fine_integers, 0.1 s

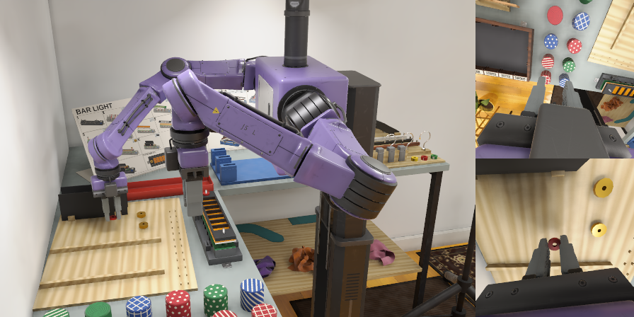R 568 -52 885, 0 0 -100, -98 -21 0, 20. L 350 420 1133, 0 0 -100, 10 -99 0, 32. Base. Camera 378 1251 1540, -13 -93 -36, -99 14 -1
56780,-5226,88493,-24453,19700,-62,2045,34969,42017,113250,31338,1643,-1,3191,0,0,0

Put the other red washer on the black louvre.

51158,-1839,89880,-24321,19945,51,2,34964,42055,113239,31335,1644,6,3191,3,0,1
